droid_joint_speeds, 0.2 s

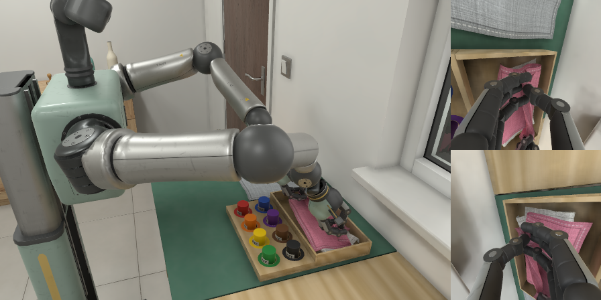R joints 106 38 -124 98 -48 -18 -33, 679 -227 72, 53 0 -85, -85 0 -53, 0, tips 0 -2 143, 23 1 144, 0 14 149, -23 -1 143. L joints 107 -2 -124 85 -55 -13 -3, 654 -38 67, 54 -1 -84, 84 -1 54, 0, tips 0 4 142, 23 0 143, 0 -13 148, -23 0 143. Torso joints 678. Base. Camera 175 -890 721, 23 86 -46, 96 -27 -2

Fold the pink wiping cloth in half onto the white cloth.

[-0.01, 0.06, -0.01, 0.12, 0.03, -0.11, 0.02, 1.00, 0.000, 0.000, 0.000, 0.000, 0.000, 0.000, 0.000, 0.000, 0.000, 0.000, 0.000, 0.000, -0.01, 0.00, 0.00, 0.06, -0.01, -0.07, 0.05, 1.00, 0.000, 0.000, 0.000, 0.000, 0.000, 0.000, 0.000, 0.000, 0.000, 0.000, 0.000, 0.000, 0.000, 0.000, 0.000, 0.00]
